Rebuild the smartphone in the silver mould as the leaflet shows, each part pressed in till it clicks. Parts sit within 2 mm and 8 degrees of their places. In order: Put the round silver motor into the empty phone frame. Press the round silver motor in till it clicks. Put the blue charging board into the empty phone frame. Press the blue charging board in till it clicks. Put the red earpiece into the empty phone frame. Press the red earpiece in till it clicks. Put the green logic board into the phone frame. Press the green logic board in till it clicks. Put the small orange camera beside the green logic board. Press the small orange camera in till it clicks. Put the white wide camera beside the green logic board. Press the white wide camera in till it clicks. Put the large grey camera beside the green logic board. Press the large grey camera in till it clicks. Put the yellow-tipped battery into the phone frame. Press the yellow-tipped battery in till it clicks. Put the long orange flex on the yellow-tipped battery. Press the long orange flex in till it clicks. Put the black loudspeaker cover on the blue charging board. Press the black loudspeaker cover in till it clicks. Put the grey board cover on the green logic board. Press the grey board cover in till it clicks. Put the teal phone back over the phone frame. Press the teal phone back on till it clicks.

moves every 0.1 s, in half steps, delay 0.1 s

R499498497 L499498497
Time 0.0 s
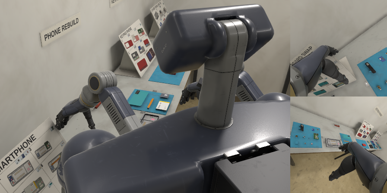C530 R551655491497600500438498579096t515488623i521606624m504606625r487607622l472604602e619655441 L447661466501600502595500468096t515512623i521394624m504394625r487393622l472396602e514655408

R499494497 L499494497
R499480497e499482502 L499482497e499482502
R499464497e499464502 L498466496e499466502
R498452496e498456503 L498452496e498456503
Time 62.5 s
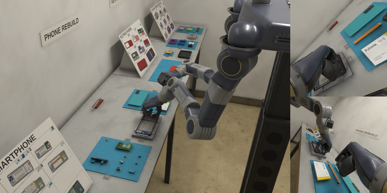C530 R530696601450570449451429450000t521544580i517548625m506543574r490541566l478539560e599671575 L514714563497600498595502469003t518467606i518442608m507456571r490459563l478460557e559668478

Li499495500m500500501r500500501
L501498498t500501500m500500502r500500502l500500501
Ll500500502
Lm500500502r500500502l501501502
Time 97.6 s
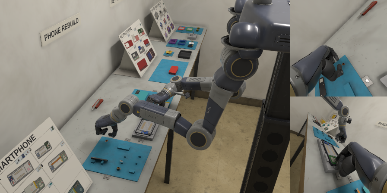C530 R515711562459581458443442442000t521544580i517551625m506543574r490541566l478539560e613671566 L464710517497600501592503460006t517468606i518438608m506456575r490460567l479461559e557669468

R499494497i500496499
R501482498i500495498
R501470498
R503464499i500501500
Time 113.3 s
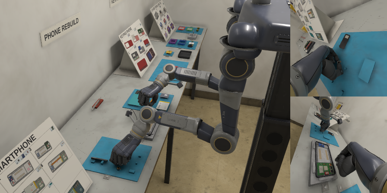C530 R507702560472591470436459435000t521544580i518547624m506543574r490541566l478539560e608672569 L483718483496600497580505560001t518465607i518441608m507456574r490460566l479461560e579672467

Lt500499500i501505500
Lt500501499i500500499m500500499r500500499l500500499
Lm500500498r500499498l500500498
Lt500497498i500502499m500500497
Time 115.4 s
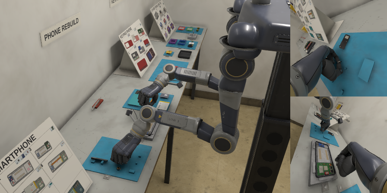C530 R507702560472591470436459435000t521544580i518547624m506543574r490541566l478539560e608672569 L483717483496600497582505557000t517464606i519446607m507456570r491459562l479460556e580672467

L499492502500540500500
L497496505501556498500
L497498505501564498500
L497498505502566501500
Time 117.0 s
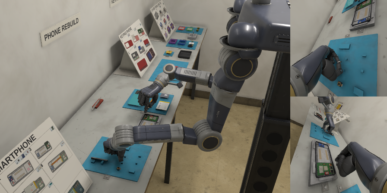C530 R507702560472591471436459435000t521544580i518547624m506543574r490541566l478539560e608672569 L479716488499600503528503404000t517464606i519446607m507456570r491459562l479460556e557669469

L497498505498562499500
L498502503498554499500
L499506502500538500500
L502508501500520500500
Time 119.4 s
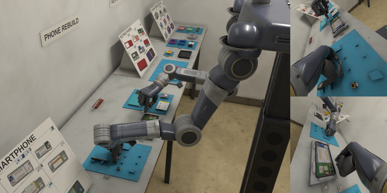C530 R507702560472591470436459435000t521544580i518547624m506543574r490541566l478539560e608672569 L479719492501600502478502402008t517470606i518437607m507456574r490459566l478461559e544664468

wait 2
L504498498502510501500
L505498496502518501500
L504498498500514500500
hold
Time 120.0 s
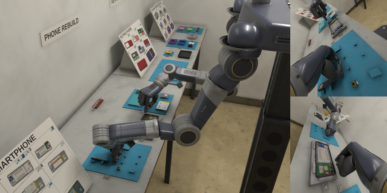C530 R507702560472591470436459435000t521544580i518547624m506543574r490541566l478539560e608672569 L479719492501600503470503405008t517470606i518437607m507456574r490459566l478461559e542663467

hold
hold
Lt500495500i500504501
hold
Li500505500
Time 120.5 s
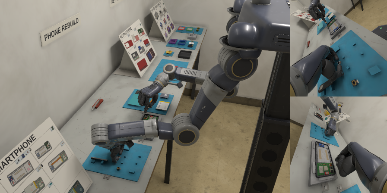C530 R507702560472591470436459435000t521544580i518547624m506543574r490541566l478539560e608672569 L479719492501600503469503405005t517467607i518439608m507456574r490459566l478461559e542663467

Lt500498500i501506500
Li501505500
Lt500498500i501505500
Lt500501499i500502499
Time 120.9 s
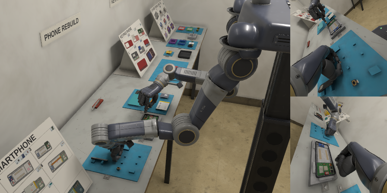C530 R507702560472591470436459435000t521544580i518547624m506543574r490541566l478539560e608672569 L479718492501600503469503405000t517465607i519444609m507456574r490459566l478461559e542663467

Lt500500498i500502498m500500498r500500498l501500498
L501502498t501498498i501504498m500500497r500500497
L503502499t501496499m500500497r500500497l500500497
L502502501t500497499i500503499m500500497r500500497
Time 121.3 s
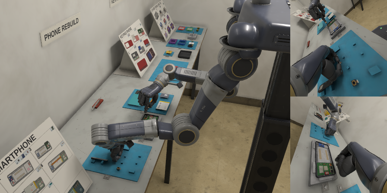C530 R507702560472591470436459435000t521544580i518547624m506543574r490541566l478539560e608672569 L479719492501600503469503405000t518466606i519445608m507456572r490459564l479461557e542663467

Lt500497499m500500497l500499498
L503502499r500499498
hold
hold
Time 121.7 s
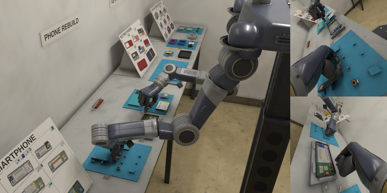C530 R507702560472591470436459435000t521544580i518547624m506543574r490541566l478539560e608672569 L479719492501600503469503405000t517466606i519445608m507456568r490459561l478459555e542663467

R510496515498500503500 L502498501
R522494534493500508500 L502494501t501498499
R536490558489500512500 L503482502
R547488578484500516500 L507470508
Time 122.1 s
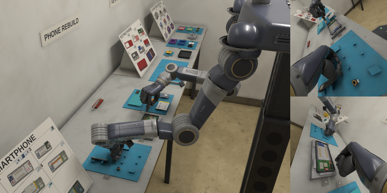C530 R513700569465587465439451438000t521544580i518547624m506543574r490541566l478539560e609672568 L479716492501600503470503405000t518466606i519445608m507456568r490459561l478459555e542663467

R555488589480500519500 L514464529m500500501r500500501
R557488593480500519500 L522462550t500498499
R556488592481500517500 L530468572l500501501
R551488584484498516500 L538478591501498498500
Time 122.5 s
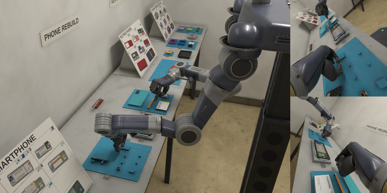C530 R525697589453575453447434446000t521544580i518547624m506543574r490541566l478539560e606672569 L484709505501600503470503405000t518466606i519445608m507456569r490459562l478460556e546665470

R539490564486498513500 L544490604
R525494540491500508500 L545496611
R512498519 L546498612l501500500
R504498505 L549498611502498501500
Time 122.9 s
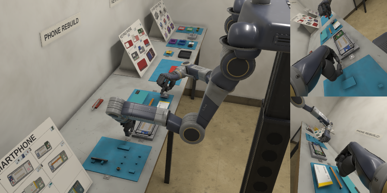C530 R529696597449570449451428450000t521544580i518547624m506543574r490541566l478539560e601671573 L495708530502600502470503404000t518466606i519445608m507456569r490459562l479460556e552667476

L547498610
L546500609
L542504600
L536506590
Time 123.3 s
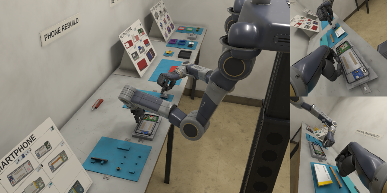C530 R529696597450570449451428450000t521544580i518547624m506543574r490541566l478539560e601671573 L504709554501600503471503404000t518466606i519445608m507456569r490459562l479460556e553666481

L527512569502498501500
L520514546
L510512522
L505510507
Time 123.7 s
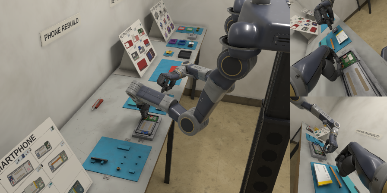C530 R529696597450570449451428450000t521544580i518547624m506543574r490541566l478539560e601671573 L508711563501600503472503404000t518466606i519445608m507456569r490459562l479460556e552665485

hold
hold
hold
hold
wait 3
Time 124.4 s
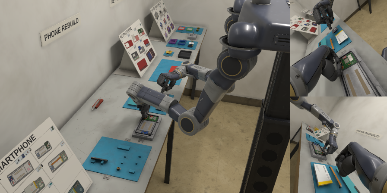C530 R529696597450570449451428450000t521544580i518547624m506543574r490541566l478539560e601671573 L508712563501600503472503404000t518466606i519445608m507456569r490459562l479460556e552665485

L499498497
hold
hold
L502500497
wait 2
L501500498497502498500
L501502498493504496500
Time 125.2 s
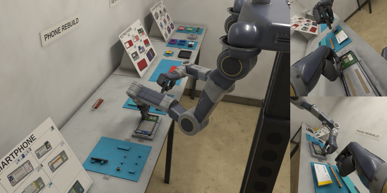C530 R529696597450570449451428450000t521544580i518547624m506543574r490541566l478539560e601671573 L508712563502600502471503404000t518466606i519445608m507456569r490459562l479460556e552665485

L501504498492504498500
L501504498494502499500
L503502499
hold
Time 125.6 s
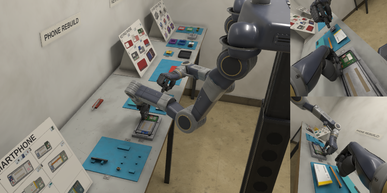C530 R529696597450570449451428450000t521544580i518547624m506543574r490541566l478539560e601671573 L508713563503600498470499405000t518466606i519445608m507456569r490459562l479460556e550664487

L501500498
hold
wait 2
L502498497t500499500i500501499
Lt501500500i500501500
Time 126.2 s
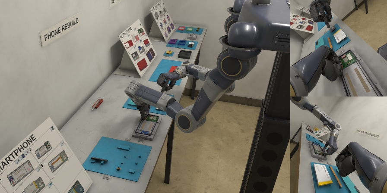C530 R529696597450570449451428450000t521544580i518547624m506543574r490541566l478539560e601671573 L508713563503600498470499405000t518466606i519445608m507456569r490459562l479460556e550664486

Lt500502500i500498500
Lt500503500i500497500
Li499493500m500500501r500500501l500500501
Lt499500500i499495500m500500502r500500502l500500502
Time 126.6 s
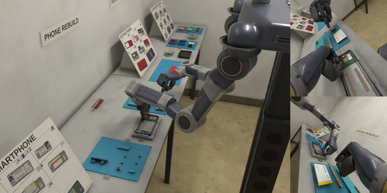C530 R529696597450570449451428450000t521544580i518547624m506543574r490541566l478539560e601671573 L508713562503600498470499405004t518468607i518442608m507456569r490459562l479460556e550664486

Lt500499500m500500504
Lm499500502r500500502l500500502
Lt500499500m499500502
Lm500500502r500500502
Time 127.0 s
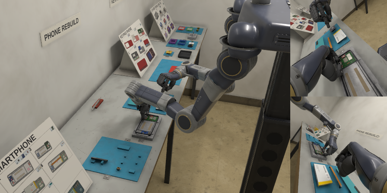C530 R529696597450570449451428450000t521544580i518547624m506543574r490541566l478539560e601671573 L508713562503600498470499405004t517467607i518439608m506457574r490459566l479461559e550664486

Lm500500502r500501501l501500501
Lr500501501
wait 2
L501496498
L501492498
L499484497
L502476497
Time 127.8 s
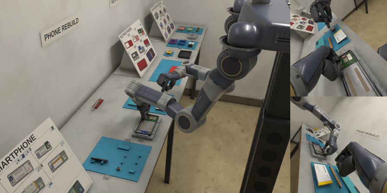C530 R529696597450570449451428450000t521544580i518547624m506543574r490541566l478539560e601671573 L508712562503600498470499405004t517467607i518439608m506457574r490460566l479461559e550664486

L502474497
L501480498
L501488498
hold
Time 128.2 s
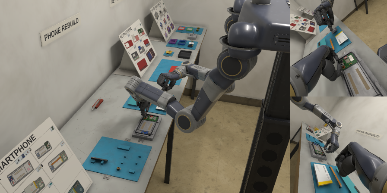C530 R529696597450570449451428450000t521544580i518547624m506543574r490541566l478539560e601671573 L508708562503600498470499405004t517467607i518439608m506457574r490460566l479461559e549664486

L501498498
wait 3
L499496486t500503500i500498499
L493492468
L484490440502500501500t500502500
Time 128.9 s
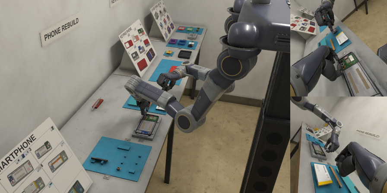C530 R529696597450570449451428450000t521544580i518547624m506543574r490541566l478539560e601671573 L507707559503600498470499405007t517469607i518437608m506457574r490460566l479461559e550664485

R500498496 L476492413
R492500482504500498500 L469492393503500499500
R480502463507500492500 L466494383
R463506440515500486500 L466496379502500501500
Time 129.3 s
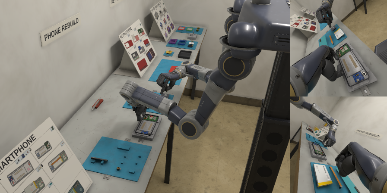C530 R527696593452572451449431448000t521544580i518547624m506543574r490541566l478539560e602671571 L500705537503600500470501405008t517470607i518437608m506457574r490460566l479461559e553667477

R449508420520500481500 L466494379502498501500
R444508408522500478500 L466494379
R444510405524500479500 L465494381500500500500
R449516413520500481500 L466496383502500501500
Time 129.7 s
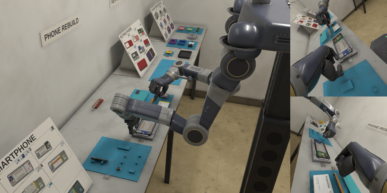C530 R516699577463585462441447439000t521544580i518547624m506543574r490541566l478539560e608672568 L493704514502600501471502404008t517470607i518437608m506457574r490460566l479461559e553667472

R458520428515500486500 L468498387
R474524453508500493500 L470500395
R488528472504502498500 L472502403500498500500
R498526487 L475504412
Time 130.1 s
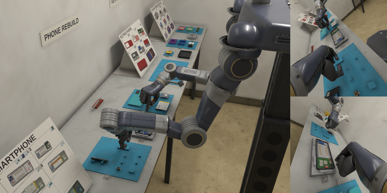C530 R508705563472591470436459435000t521544580i518547624m506543574r490541566l478539560e607672569 L485704487502600503472504404008t517470607i518437608m506457574r490460566l479461559e547665466

R502522497 L479506421
R503518499 L485512438499500502500
R502514501 L489516459
R502510501 L494516478
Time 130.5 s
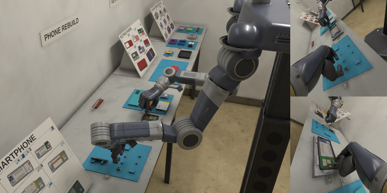C530 R508709562472591471436459435000t521544580i518547624m506543574r490541566l478539560e608672569 L481707474501600504472504404008t517470607i518437608m506457574r490460566l479461559e542662461

R502510501 L499512495500500500500
R502514501i499501500 L502506501
R502516501
R502520501
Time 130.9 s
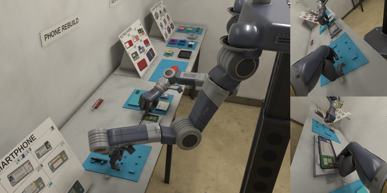C530 R508710562471591470436459435000t521544580i517547624m506543574r490541566l478539560e608672569 L480709472501600504472504404008t517470607i518437608m506457574r490460566l479461559e542662461

R503524502i499503501
R503526502
Ri499503501
R502524501
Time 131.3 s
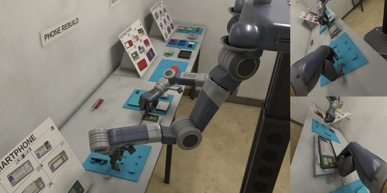C530 R508710563470591470436458435000t521544580i517548625m506543574r490541566l478539560e607672569 L481709472501600504472504404008t517470607i518437608m506457574r490460566l479461559e542662461

R503520499
R503512499
R503504499
R502494501
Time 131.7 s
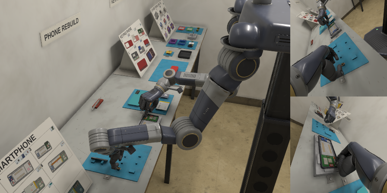C530 R508710563471591470436459435000t521544580i517548625m506543574r490541566l478539560e608672569 L480709472501600504472504404008t517470607i518437608m506457574r490460566l479461559e541662461

R502482501i500501500
R503470499
R503464499i500499500
R503470499i500498500
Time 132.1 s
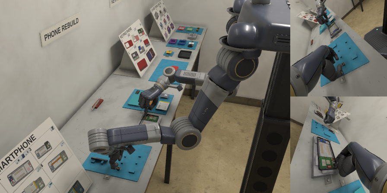C530 R508706563472591471436459435000t521544580i517549625m506543574r490541566l478539560e608672569 L480709472501600504472504404008t517470607i518437608m506457574r490460566l479461559e542662461

R502480501
R502490501i500499500
R502496501
hold
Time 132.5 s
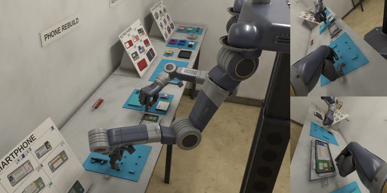C530 R508702563472591471436459435000t521544580i517547624m506543574r490541566l478539560e608672569 L480709472501600504472504404008t517470607i518437608m506457574r490460566l479461559e542662461

hold
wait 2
L502498504
hold
hold
